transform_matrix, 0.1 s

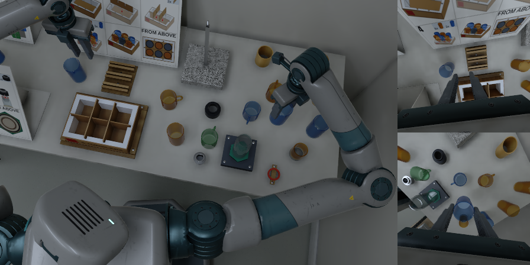R 427 -507 188, 0 0 -100, 51 -86 0, 57. L 654 118 191, 0 0 -100, -25 -97 0, 34. Base. Camera 35 -215 1150, 32 -3 -95, -6 -100 1
right matrix: 0.863 0.506 -0.001 0.427 0.506 -0.863 -0.005 -0.507 -0.003 0.004 -1.000 0.188; gripper: 0.057
left matrix: 0.968 -0.251 0.002 0.654 -0.251 -0.968 -0.002 0.118 0.002 0.002 -1.000 0.191; gripper: 0.034
base: 0.000 0.000 0.000

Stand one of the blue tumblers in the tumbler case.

right matrix: 0.861 0.508 0.000 0.451 0.508 -0.861 -0.003 -0.460 -0.001 0.003 -1.000 0.188; gripper: 0.047
left matrix: 0.968 -0.251 0.006 0.675 -0.251 -0.968 -0.002 0.118 0.006 0.000 -1.000 0.188
